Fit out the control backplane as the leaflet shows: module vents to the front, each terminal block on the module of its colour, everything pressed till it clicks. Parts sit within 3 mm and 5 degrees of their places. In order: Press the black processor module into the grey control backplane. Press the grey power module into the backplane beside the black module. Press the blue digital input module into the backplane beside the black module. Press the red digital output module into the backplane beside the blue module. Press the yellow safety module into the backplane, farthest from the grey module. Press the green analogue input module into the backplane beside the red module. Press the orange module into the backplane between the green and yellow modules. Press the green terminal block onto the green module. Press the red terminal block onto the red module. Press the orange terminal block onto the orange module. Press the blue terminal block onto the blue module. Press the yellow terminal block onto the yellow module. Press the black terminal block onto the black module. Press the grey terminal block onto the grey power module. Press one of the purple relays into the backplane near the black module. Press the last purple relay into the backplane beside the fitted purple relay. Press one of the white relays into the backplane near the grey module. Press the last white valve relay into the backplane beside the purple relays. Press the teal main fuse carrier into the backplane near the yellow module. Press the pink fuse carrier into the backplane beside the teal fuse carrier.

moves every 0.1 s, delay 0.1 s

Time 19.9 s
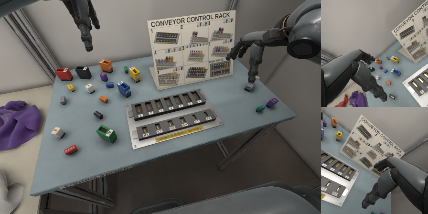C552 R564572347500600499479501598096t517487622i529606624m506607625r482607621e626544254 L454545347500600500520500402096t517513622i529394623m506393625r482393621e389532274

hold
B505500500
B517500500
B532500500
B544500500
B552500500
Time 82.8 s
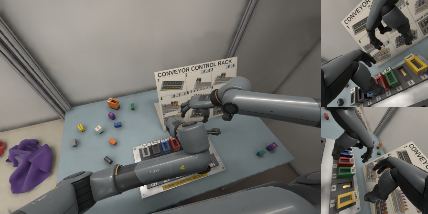C552 R536633340500600499408500540076t517500623i528593625m506593625r487540567e621554276 L516638322501600500535500406076t517500623i528407625m506407625r487460566e444613265

L445504509500486501500e470503489
L445505513500486501500e473502489
L447505517500486501500e476500491
L449504522500486501500e480497495
L450504526500487501500e483496498
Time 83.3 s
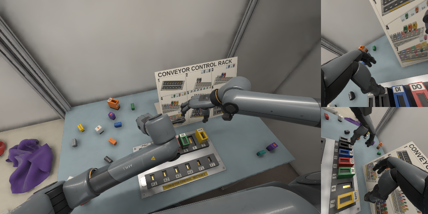C552 R536633340500600500408500540076t517500623i528593625m506593625r487540567e621554276 L487640329501600500558500419076t517500623i528407625m506407625r487460566e429614259

L451505529500487501500e486495502
L453505532500487501500e490494506
L456504535500487501500e494492511
L458503538500487500500
L460503540500488500500
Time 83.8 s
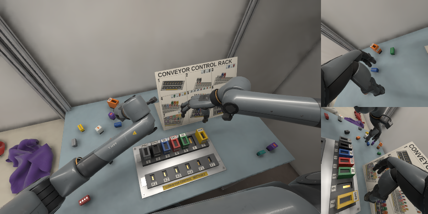C552 R536633340500600500408500540076t517500623i528593625m506593625r487540567e621554276 L461642347500600499576499436076t517500623i528407625m506407625r487460566e422611261

L463504542500488501500
L465504544501489501500
L467503545501489500500e507480529
L471503542501490500500e509477530
L477502537501492501500
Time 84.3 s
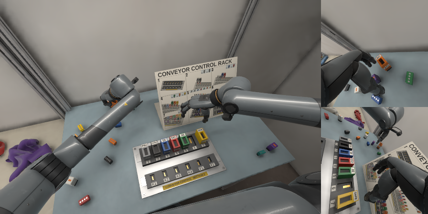C552 R536633340500600500408500540076t517500623i528593625m506593625r487540567e621554275 L440645372501600499590499455076t517500623i528407625m506407625r487460566e426600277

L483501528501495501500
L490500518501497500500
L496500508
hold
hold
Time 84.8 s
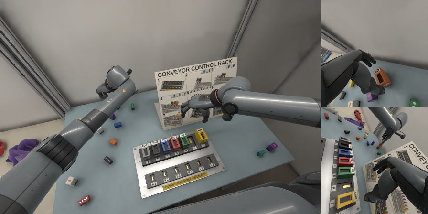C552 R536633340500600499408500540076t517500623i528593625m506593625r487540567e621554276 L435645381500600499592499461076t517500623i528407625m506407625r487460566e430595284

L500506500t500496500i500502500m500503500
L500513501t500494500i500504500m500505500
L501518501t500494500i500504500m500505500
L501519501t500494500i500504500m500505500
L501515500500499500500t500494500i500504500m500505500
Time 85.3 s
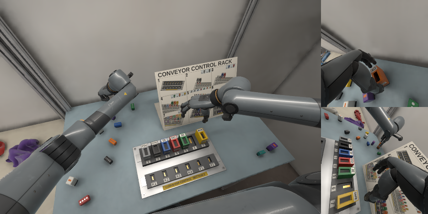C552 R536633340500600500408500540076t517500623i528593625m506593625r487540567e621554276 L435652381500600500592500461065t517493623i527411625m506413625r487460566e432595284

L501510500t500495500i500504500m500505500
Lt500495500i500504500m500505500
Lt500496500i500504500m500505500
Lt500496500i500504500m500502500
Lt500501500i500505500m500500499
hold
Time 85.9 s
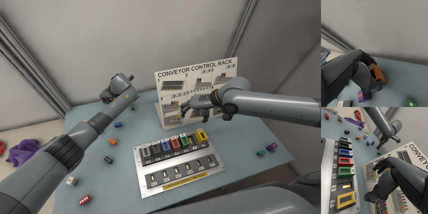C552 R536633340500600500408500540076t517500623i528593625m506593625r487540567e621554276 L435655381500600500592500461054t517488623i527417625m506418625r487460566e434595284

Lt501483498i500507499m500509498r500500499
Lt503464493i499514498m500517497r500500497
Lt504452485i498521496m500522494
Lt504454485i498522496m500522494r500500497
Lt505454484i498524495m500525493r500500497
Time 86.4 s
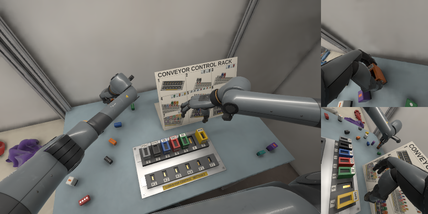C552 R536633340500600500408500540076t517500623i528593625m506593625r487540567e621554276 L435655381500600500592500461050t516486624i527419625m506419624r487460564e434595284

hold
R498499500501499500500 Lr500500497
R494497502501498500500e499509501
R490494505501498500500e498522500 Lt506454483r500499497
R489491508502498500500e497531498
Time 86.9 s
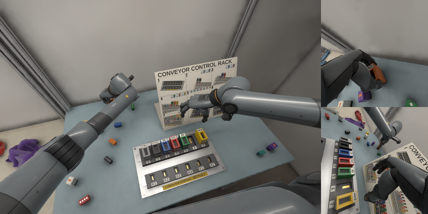C552 R534632341500600501408499538076t517500623i528593625m506593625r487540567e620558276 L435655381500600500592500461049t516485624i527419625m506419624r487460559e434595284

R491488510503498500500e495537496
R496486513503500500500e492543493 Lm500525492r500499499
R505486514502503500500e489546489
R516487513501506500500e487546483
R527491511500508500500e486544479
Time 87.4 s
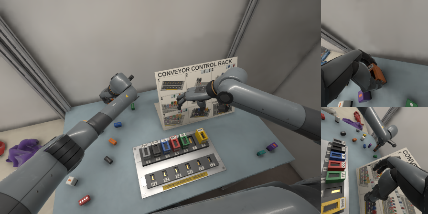C552 R532626347499600505407497538076t517501623i528593625m506593625r487540567e617576272 L435655381500600500592500461049t516485624i527419625m506419624r487458557e434595284

R534495507498509500500e485539478
R536499502497509499500e485531479
R532502499496509499500e487523482
R523503497497507499500e491515487
R512502498e496508494
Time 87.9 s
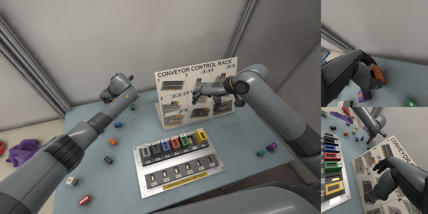C552 R549624350499600501415499552076t517501623i528593625m506593625r487540567e609596261 L435655381500600499592500461049t516485624i527419625m506419624r487458557e434595284

R504500499e499502499 Lt507454483r500499499
hold
hold
hold
hold
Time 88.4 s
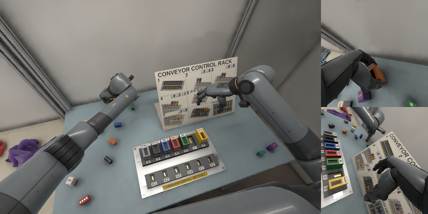C552 R552624349500600500416500555076t517501623i528593625m506593625r487540567e608597259 L435655381500600499592500461049t517485624i527419625m506419624r486457556e434595284

hold
R499500500
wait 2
R508499500500504500500t500503500i500499500m500498500 L500490500
R518497500500508500500t500509500i499494500m500493500 L500477499
R529496499500513500500t500513500i499489500m500488500 L502462497501501500500
R537495499500517500500t500513500i499489500m500488500 L507452493501502500500e485498498
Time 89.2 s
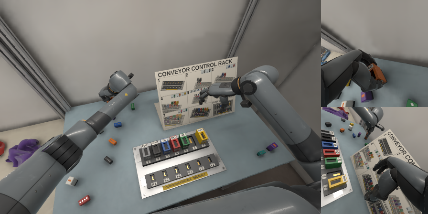C552 R558623349500600500421500562066t517506623i527589625m506589625r487540567e610597255 L435648381500600500592500461049t517485624i527419625m506419624r486457556e431595283

R540495499500519500500t500511500i499489500m500488500 L515449485500504500500e485500496
R538495500500518500500t500503500i500499500m500498500 L524454476499506500500e489505492
R529496500500513500500t501517498i499492499m500492498r500500498 L534470466499509500500e493512486
R519498500500508500500t500501500i500496500m500497500r500500501 L541486460499512500500e496517482
R509499500500504499500t501506499i500494499m500494499r500501500 L544496457499513500500e500519481
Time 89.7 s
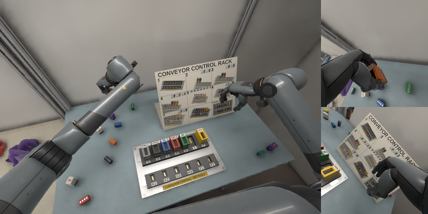C552 R575621349499600500442500581041t517520623i526578625m506577624r487540566e610597248 L446627371501600501588500452049t517485624i527419625m506419624r486457556e425598279

R502499500t500495501i500499500m500500501r500500501 L545500457499512500500e503517482
L547501459499513500500
R500500500500500500500 L550501461499513500500
Rm500501500 L552500464499513500500
L554500466499514500500
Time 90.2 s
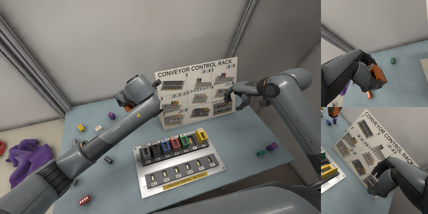C552 R578621350500600500445500583037t517520624i526574624m506573625r487540567e610597247 L470626349500600500574500433049t517485624i527419625m506419624r486457556e427607270

L555501470499514500500e518504500
L557500475500514499500e521501504
L558500479500514499500e526499507
L559500483499514500500e530497508
L560500486499514500500e532493509
